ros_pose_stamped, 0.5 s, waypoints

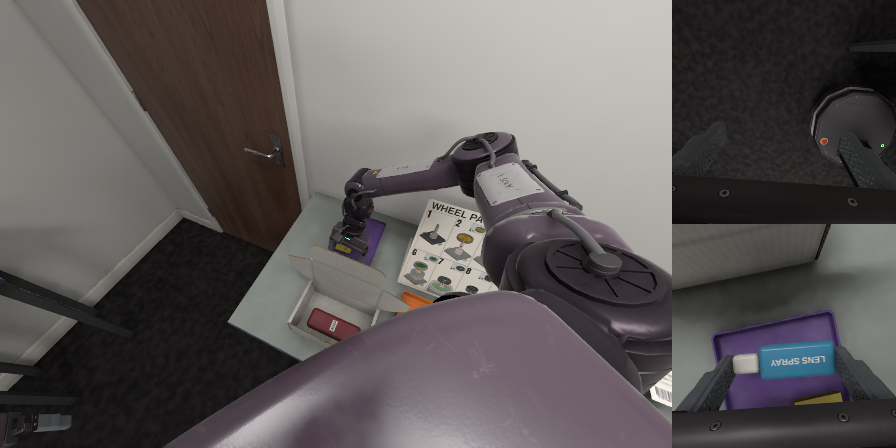R 440 -255 912, -17 30 -94, 87 49 0, 94. L 353 478 1046, 0 0 -100, 0 -100 0, 110. Base. Head -30 54. Camera 119 -36 1646, 51 -30 -81, -50 -87 0
right_pose: {position: {x: 0.4401, y: -0.2554, z: 0.9118}, orientation: {x: -0.495, y: -0.851, z: -0.089, w: 0.154}}
right_gripper: {position: 0.0940}
left_pose: {position: {x: 0.3528, y: 0.4778, z: 1.0457}, orientation: {x: 1.000, y: 0.000, z: -0.001, w: 0.001}}
left_gripper: {position: 0.1100}
base: {forward: 0.0000, left: 0.0000, turn_left: 0.000}
head: {pan: -0.526, tilt: 0.941}

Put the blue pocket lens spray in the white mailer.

right_pose: {position: {x: 0.4980, y: -0.2120, z: 0.9558}, orientation: {x: -0.622, y: -0.753, z: -0.138, w: 0.165}}
right_gripper: {position: 0.0860}
left_pose: {position: {x: 0.3532, y: 0.4782, z: 1.0453}, orientation: {x: 1.000, y: 0.000, z: -0.002, w: 0.001}}
base: {forward: -0.0001, left: 0.0000, turn_left: 0.000}
